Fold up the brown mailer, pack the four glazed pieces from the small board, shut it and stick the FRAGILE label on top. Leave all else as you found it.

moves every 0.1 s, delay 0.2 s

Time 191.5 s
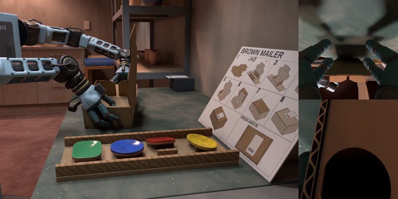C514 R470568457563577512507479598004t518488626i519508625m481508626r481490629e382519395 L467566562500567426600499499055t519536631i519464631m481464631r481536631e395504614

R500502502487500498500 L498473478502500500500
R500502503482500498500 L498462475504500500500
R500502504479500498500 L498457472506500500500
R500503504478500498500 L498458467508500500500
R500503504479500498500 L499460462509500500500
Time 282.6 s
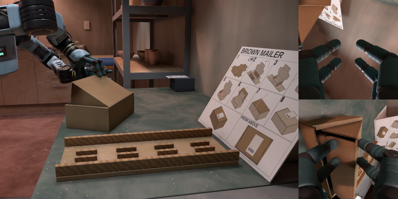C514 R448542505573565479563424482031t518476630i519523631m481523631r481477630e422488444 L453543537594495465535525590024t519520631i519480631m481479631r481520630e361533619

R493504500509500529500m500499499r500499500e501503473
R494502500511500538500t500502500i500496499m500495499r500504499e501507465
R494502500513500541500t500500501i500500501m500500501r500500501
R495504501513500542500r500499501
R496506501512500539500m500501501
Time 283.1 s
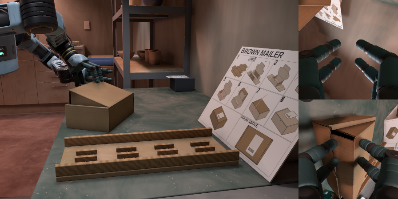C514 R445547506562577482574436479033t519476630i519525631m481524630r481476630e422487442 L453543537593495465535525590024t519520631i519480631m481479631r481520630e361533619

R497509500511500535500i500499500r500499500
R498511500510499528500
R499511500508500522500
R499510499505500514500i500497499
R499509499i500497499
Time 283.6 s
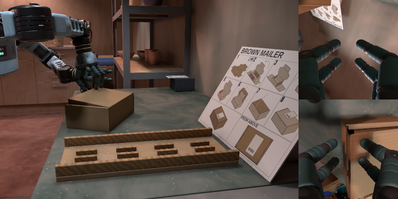C514 R443550506516599495595483473036t519475631i519527632m481526632r481475631e422494434 L453543537593495465535525590024t519520631i519480631m481479631r481520630e361533619

Rm500498499
R498503499
R499495499i500501500
R499488497i500501500
R504481484500502500500
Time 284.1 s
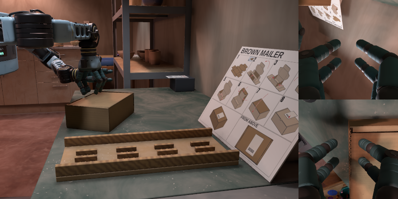C514 R443553506504600499596496472033t519475631i519524631m481526631r481475631e422498433 L453543537594495465535525590024t519520631i519480631m481479631r481520630e361533619

R508478467500505501500m500500501e494489474
R514480446500509501500e488491456 L499499499
R518484431501512501500m500501500e483492448
R521487422501513501500
R521488418500514501500
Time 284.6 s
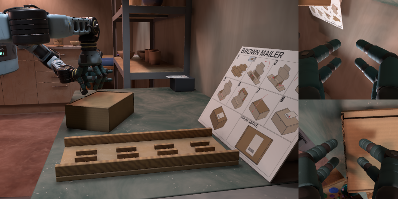C514 R445548499503600499595497468034t519475631i519525631m481525631r481475631e420495426 L453543537593495465535525590024t519520631i519480631m481479631r481520630e361533619

R521489416500514502500
R522489416500514502500
R522489416500514501500
R521489420500513501500e472498466
R514492440499510501500e480496478
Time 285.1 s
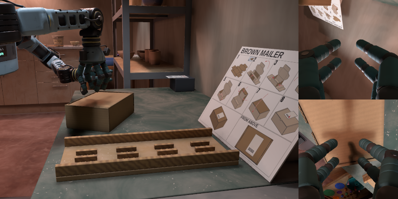C514 R453543468501600500588499452034t519475631i519525631m481525631r481475631e410495404 L453543537593495465535525590024t519520631i519480631m481479631r481520630e361533619

R508495465
hold
hold
hold
hold
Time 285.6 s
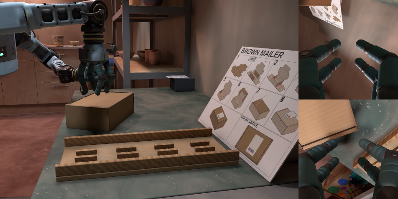C514 R459540447500600500581500441034t519475631i519525631m481525631r481475631e403494395 L453543536593495465535525590024t519520631i519480631m481479631r481520630e361533619

hold
hold
L513502518491495504500
L527505536482491507500
L538507552475487510500
L542507558471485511500
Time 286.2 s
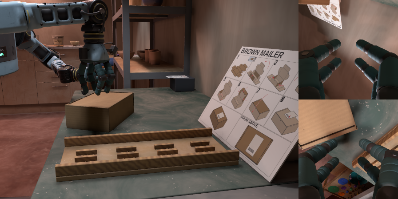C514 R459540447500600500581500441034t519475631i519525631m481525631r481475631e403494395 L455543539594496467533529590024t519520631i519480631m481479631r481520630e361533619

L544507560470484511500
L545507561470484511500e507498498
L545507561470483512500
L545506561470483512500
L545507561469483512500
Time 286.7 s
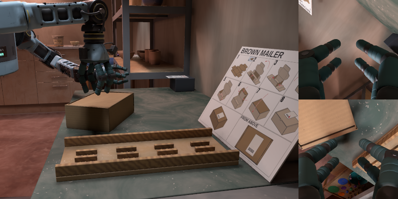C514 R459540447500600500581500441034t519475631i519525631m481525631r481475631e403494395 L472547561599501486510564576024t519520631i519480631m481480631r481520630e361533620

L545506561469483511500
L545506560469484511500
L545506560470484512500
L545505560470484512500
L545506560470484512500
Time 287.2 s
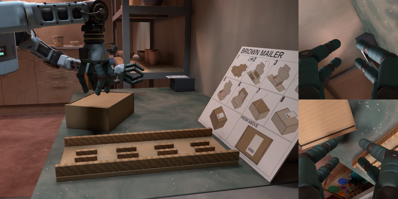C514 R459540447500600500581500441034t519475631i519525631m481525631r481475631e403493395 L490550585599514505485589544024t519520631i519480631m481480631r481520630e367533618

L545506561470484512500
L543505558471484511500
L531502542478488508500e532483489
hold
hold
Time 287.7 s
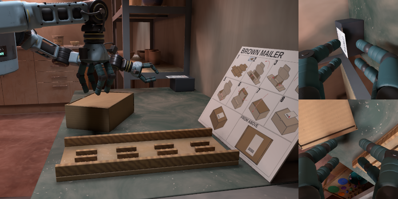C514 R459540447500600499581500441034t519475631i519525631m481525631r481475631e403493395 L508554609593534515466594502024t519520631i519480631m481480631r481520630e379530614

hold
hold
hold
Rt500504500i500496500m500496500r500504500 L508503502
Rt500507498i500490498m500490498r500511497 L517506504t500495499i500509498m500509498r500492498
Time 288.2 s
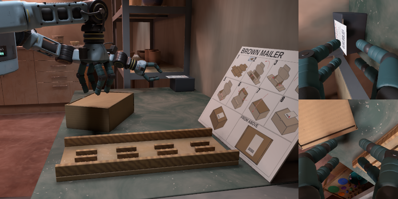C514 R459540447500600500581500441034t519475631i519525631m481525631r481475631e403493395 L510554613591537517463593493024t519520631i519480631m481480631r481520630e384527612

Rt500503500i500496500m500496500r500504500 L523508505t500498500i500502500m500502500r500498500
R499500499t500508498i500489497m500489497r500512497 L524507505t500493498i500512496m500512496r500489497
Rt500499501i500502501m500502501r500498501 L522505504t500501501i500499501m500499501r500502501
L519503503i500497501m500497501
L517502502r500505502
